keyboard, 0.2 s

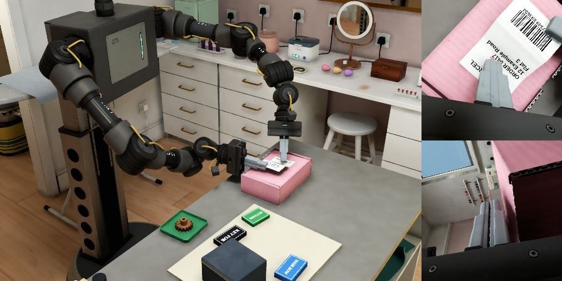R 150 796 1316, 88 5 -46, -5 100 3, 0. L 223 801 1370, -6 84 -53, -99 0 12, 0. Base. Camera 881, -1 47 88, 100 2 0

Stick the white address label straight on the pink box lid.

R> r1 x1
